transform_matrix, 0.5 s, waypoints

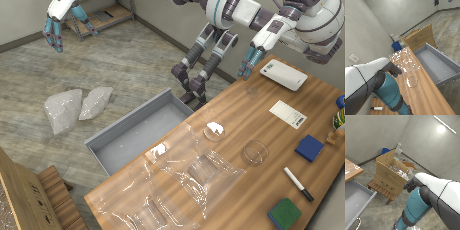R 853 66 1142, 0 0 -100, 100 0 0, 119, tips 21 -14 152, 30 130 154, 6 130 155. L 411 556 1089, 0 0 -100, -100 -8 0, 119, tips 21 14 152, 30 -130 154, 6 -130 154. Camera 1011 772 1544, -39 -43 -81, -75 67 1
right matrix: 0.000 1.000 0.000 0.853 1.000 0.000 0.000 0.066 0.000 0.000 -1.000 1.142; gripper: 0.119; thumb: 0.021 -0.014 0.152; index: 0.030 0.130 0.154; middle: 0.006 0.130 0.155
left matrix: 0.085 -0.996 -0.003 0.411 -0.996 -0.085 -0.002 0.556 0.002 0.003 -1.000 1.089; gripper: 0.119; thumb: 0.021 0.014 0.152; index: 0.030 -0.130 0.154; middle: 0.006 -0.130 0.154

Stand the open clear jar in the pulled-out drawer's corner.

right matrix: 0.000 1.000 0.000 0.853 1.000 0.000 0.000 0.067 0.000 0.000 -1.000 1.142
left matrix: 0.604 -0.797 -0.003 0.499 -0.797 -0.604 0.003 0.675 -0.004 0.000 -1.000 1.004
